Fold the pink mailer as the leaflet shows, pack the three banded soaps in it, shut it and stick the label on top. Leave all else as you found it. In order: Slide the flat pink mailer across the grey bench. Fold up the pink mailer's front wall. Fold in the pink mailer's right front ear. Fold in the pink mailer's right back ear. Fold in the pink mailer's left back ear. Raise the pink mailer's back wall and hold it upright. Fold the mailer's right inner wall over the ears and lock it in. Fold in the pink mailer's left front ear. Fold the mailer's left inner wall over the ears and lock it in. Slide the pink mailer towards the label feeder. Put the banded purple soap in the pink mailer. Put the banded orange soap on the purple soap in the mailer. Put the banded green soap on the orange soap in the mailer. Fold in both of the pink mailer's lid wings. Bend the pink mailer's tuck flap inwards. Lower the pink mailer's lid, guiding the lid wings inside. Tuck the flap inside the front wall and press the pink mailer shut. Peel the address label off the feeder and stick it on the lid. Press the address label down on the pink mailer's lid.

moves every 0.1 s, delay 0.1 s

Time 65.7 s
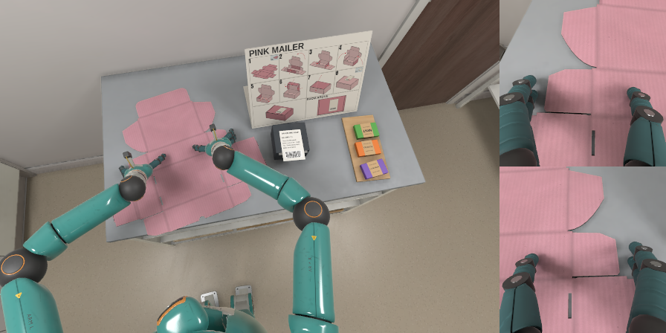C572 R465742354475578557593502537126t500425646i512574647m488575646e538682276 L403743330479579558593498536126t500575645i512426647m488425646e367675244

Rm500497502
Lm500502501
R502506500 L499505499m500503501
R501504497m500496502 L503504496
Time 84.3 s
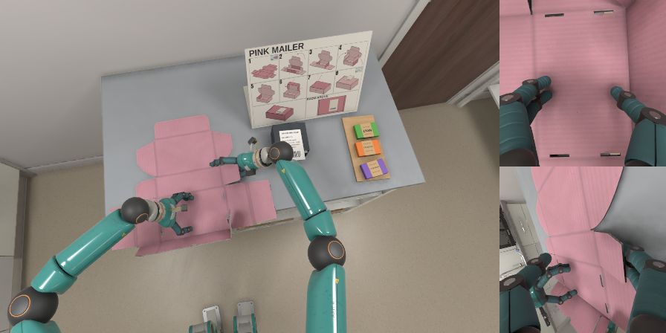C572 R477730324426567503567574496093t500445646i512554647m488555646e547687252 L446743285542590509510505401086t500550645i512447647m488447647e374681223

R485484498 L498514497
R480486497
R477489496m500497501
R474493496501500500500
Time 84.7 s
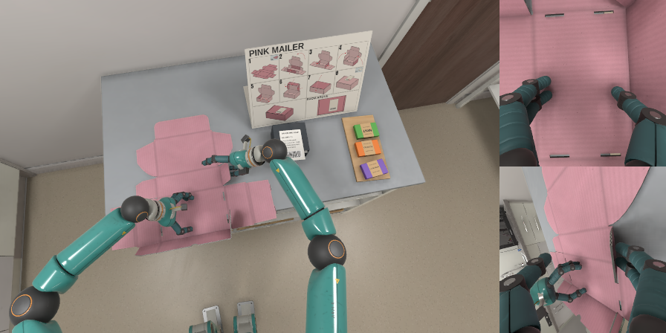C572 R471724322426567503567574496093t500445646i512554647m488556646e546684253 L446743285542590509510505401087t500551645i512447647m488446646e375681224

R473498496m500496501
R473503496
R475508496m500495500
R478515496
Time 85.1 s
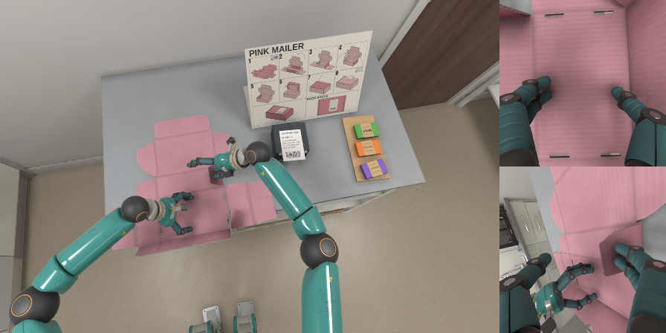C572 R459724320426567504567574497093t500445646i512554647m488555647e541683254 L446743285542590509510505401087t500551645i512447647m488446646e375681224

R482518497
R487516499
R492513500
R496507500m500502500
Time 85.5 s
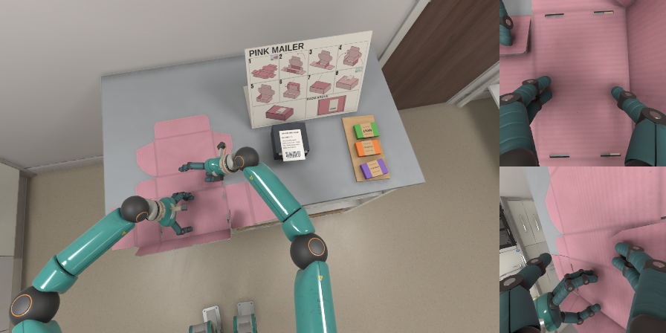C572 R452730319426567504567574497091t500445646i512554647m488552646e535687254 L446743285542590509510505401087t500551645i512447647m488446646e375681224

R500501501i500501500
R502495502m500503500
R506487503i500502500 L498512498
R511477504i500501500 L498505497
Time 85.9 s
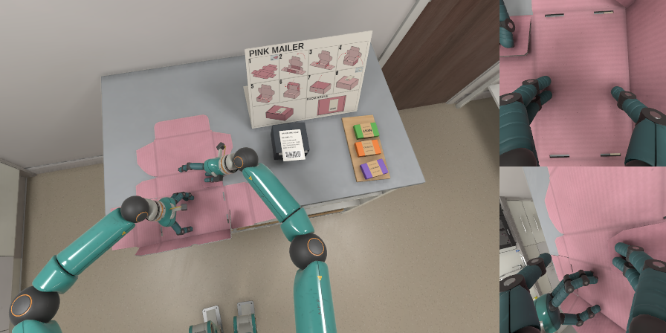C572 R452729319426567504567574497091t500445646i512554647m488553647e535687254 L446743285542590509510505401087t500551645i512447647m488446646e375681224

R515472504m500502500 L498495497499499501500
R519470504 L495481499498497500500
R520473501502496499500 L489468501496493497500t500502500i500499500
R514483495509486498500 L472470504490482493500
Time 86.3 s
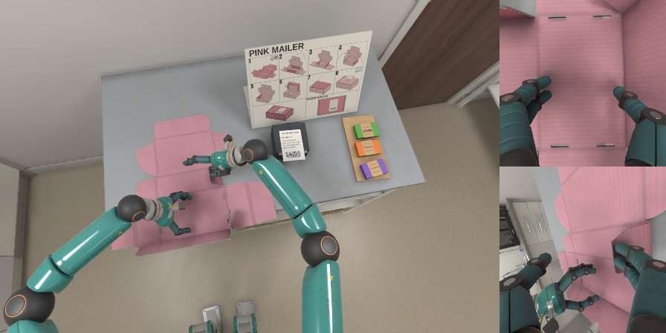C572 R460717321426567504567574498092t500445646i512554647m488555647e542681254 L445737285542590508513503401091t500554646i512447647m488446647e373679224

R506495488515476497500 L457476507485473489500
R501502483519469496500 L449479509482468486500e476493483
R498503481521466495500 L450481510481467486500
R498504480522465495500 L457490513481467486500
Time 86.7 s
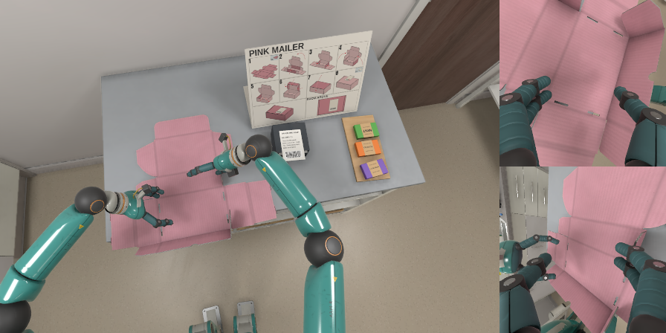C572 R462714314430572494563565542092t500445646i512554647m488555647e543678255 L426725289554584508550476417092t500555646i512446647m488446647e364674218

R498504480522465495500 L465501517481467486500
R498504480522465495500 L468505520481466486500
R498504480522465495500 L470507520481466487500
R498504479522465495500 L470507519481466487500
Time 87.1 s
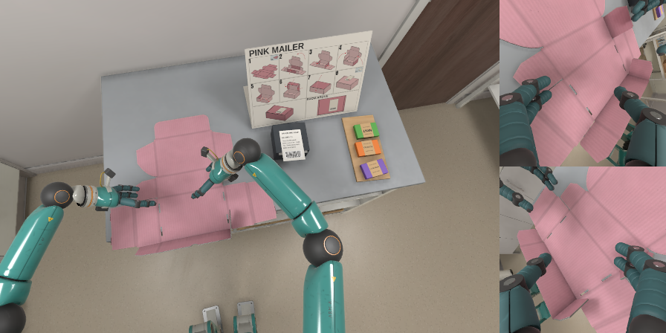C572 R461715305442581487533538587092t500445646i512554647m488555647e542676255 L410724297565575515574444463092t500555646i512446647m488446647e360676215

R498503479522465496500 L471507519481467487500
R497504479521466496500 L474508518483469488500
R493509479519470496500 L481511515485474489500
R483520480513480497500 L493514511491483493500
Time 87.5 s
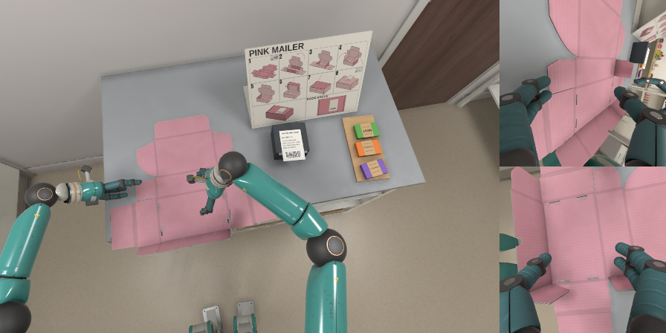C572 R460716297454588489490507599092t500445646i512554647m488555647e544675255 L400726304568569527569428511092t500555646i512446647m488446647e361679215

R473532480506490498500 L504517507496492497500
R467539480 L508516503
R469540483 L506512502
R480537489 L504506501
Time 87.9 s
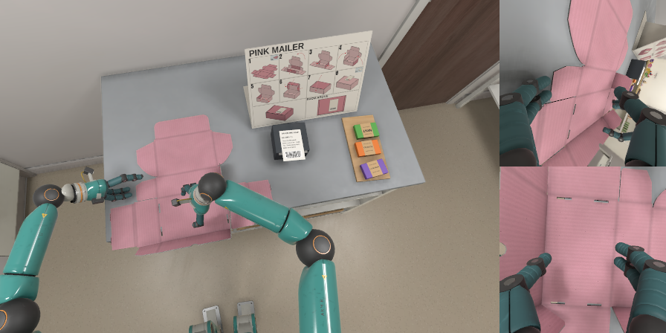C572 R448731287459591492471496595092t500445646i512554647m488555647e538680255 L400733308568567531560425528092t500555646i512446647m488446647e364682216

R493531496
R499521499
R501511500 L500501500
hold
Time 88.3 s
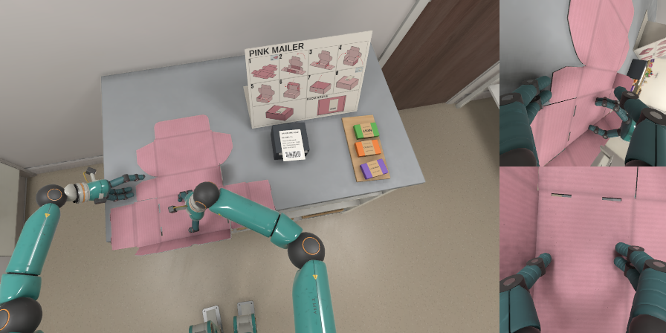C572 R444741286459591492471496596093t500445645i512554647m488555646e534687254 L401734308568567531561425528092t500555646i512446647m488446647e364683216

R500507499500500500500m500499500
hold
hold
hold
Rm500499501
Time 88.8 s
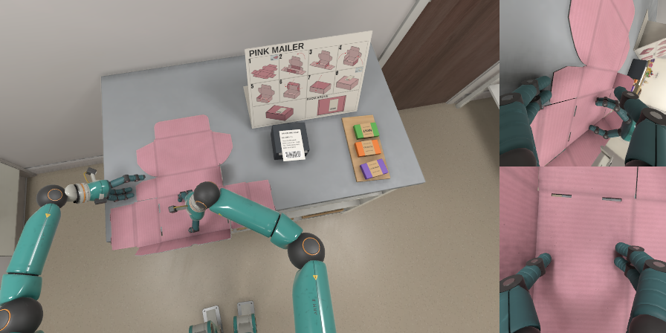C572 R444741286458590491471496596093t500445645i512554647m488555646e534687253 L401734308568567531560426528092t500555646i512446647m488446647e365683217

L499499501
L499499502
Rm500498501
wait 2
R501506499503500500500
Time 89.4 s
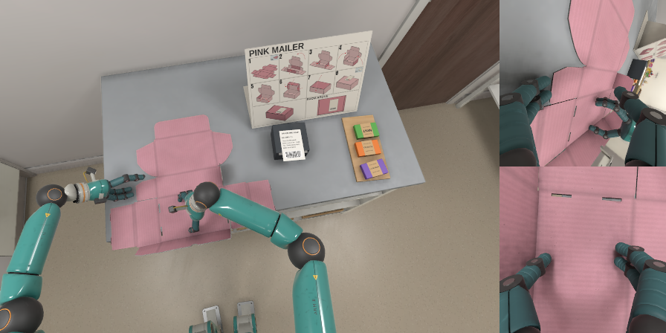C572 R444741286458591492471496596093t500445645i512554647m488555646e534687253 L400734308568567531560425528092t500555646i512446647m488446647e365683217

R501505498506500501500
R501504498509500502500
R501504497512500503500
R501504496513500503500t500501501
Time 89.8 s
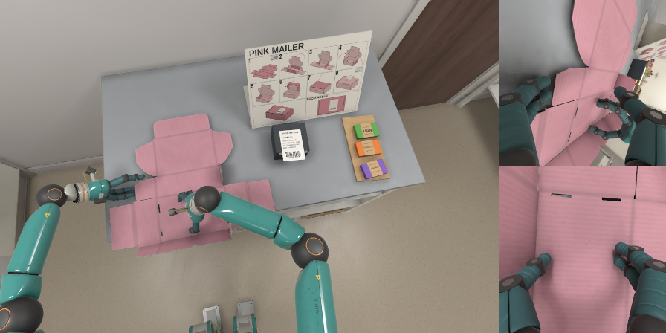C572 R444741285457590498471489595093t500444645i512554647m488554647e537687253 L400734308568567531560425528092t500555646i512446647m488446647e365683217

R501504497513500503500
R501505498510500502500
R501506499508500502500
L504500501
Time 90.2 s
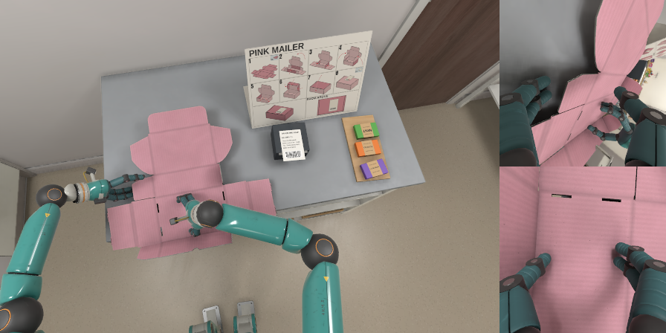C572 R445739284454588512472473592093t500444645i512554647m488554647e542687253 L400734308568567531560425528092t500555646i512446647m488446647e365683217

R500507500 L509500502
R500508501502500500500t500501501m500499500 L514500504
L518500505
L517500504
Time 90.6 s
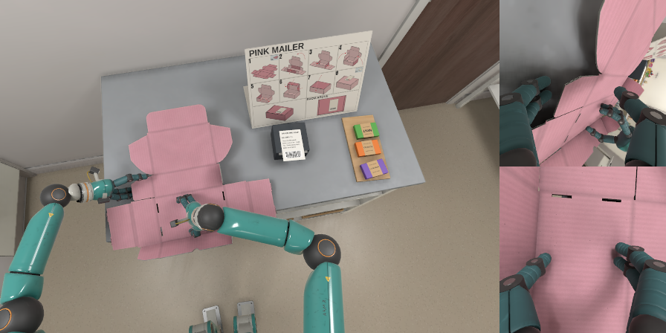C572 R445739284453587515472470591093t500444645i512554647m488554647e544687253 L403734309568567531561426528092t500555646i512446647m488446647e365683217

L512501503
R500509502499501499500 L506501502
R500510503496501499500
R500510503494500498500m500499500
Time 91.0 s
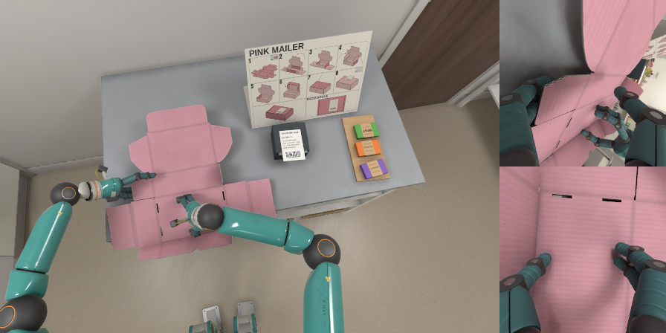C572 R445739284454588513472471591093t500445646i512554647m488554647e543687253 L410734310568567531561426528092t500555646i512446647m488445647e367683218

R500512503491500497500
R500513504490501497500
R500514503490501497500 L500499501
R500515502492501498500m500499500 L500494501m500501500
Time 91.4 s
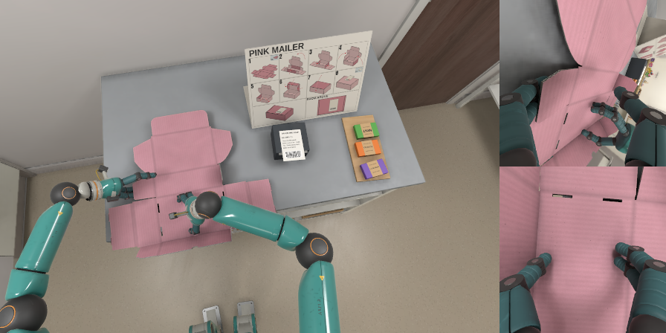C572 R444740285456590500471486595092t500445646i512554647m488554647e538686253 L410734310568567531561425528092t500555646i512446647m488445647e367683218

R501515501495501498500 L501489501
R501514500498501499500 L507485502
Rt500501500 L513484504
L519484505
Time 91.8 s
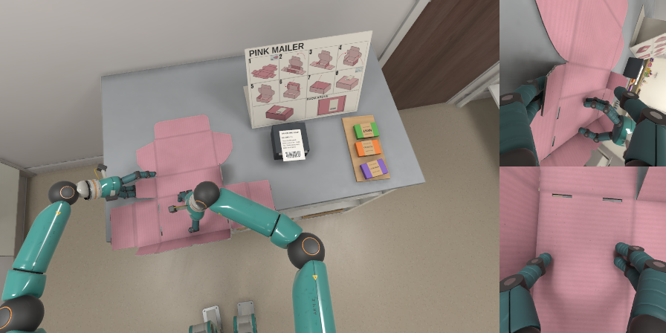C572 R444741286458590491470496595093t500445646i512554647m488554646e534687254 L411729310568567532560425528093t500555646i512446647m488444647e366681218

L523487506m500503500
L525491507
L526497507m500504500
L526503507m500504500
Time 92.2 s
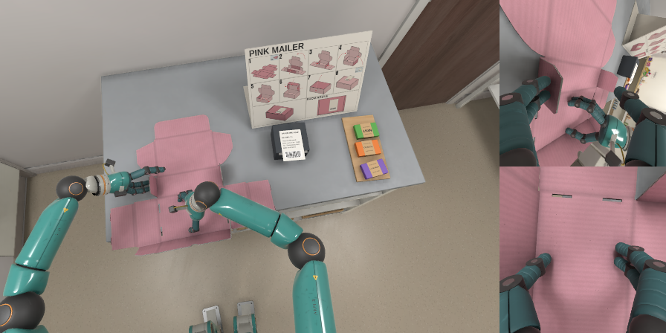C572 R444741286458590491471496595093t500445645i512554647m488554646e534687254 L421724312568567531561426528093t500555646i512446647m488444646e369678221

L525509506m500504500
Rt500501501m500498501 L521515506
L518518505
L513517504500499500500
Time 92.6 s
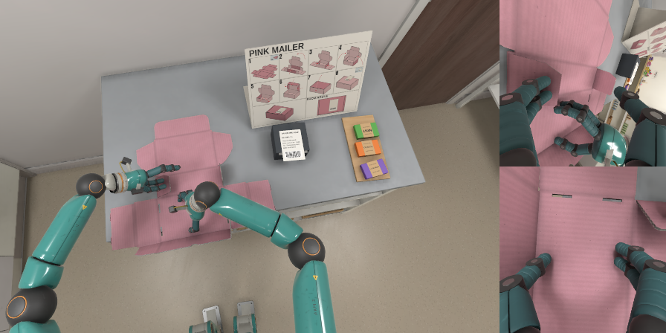C572 R444741286458590491471496595093t500445645i512554647m488554646e534687254 L432727314568567531561425528092t500555646i512446647m488447646e375680224

Rm500498502 L508514503
L503508502m500499501
Rt500501501 L500502501m500498501
L497495500i500498500m500498500
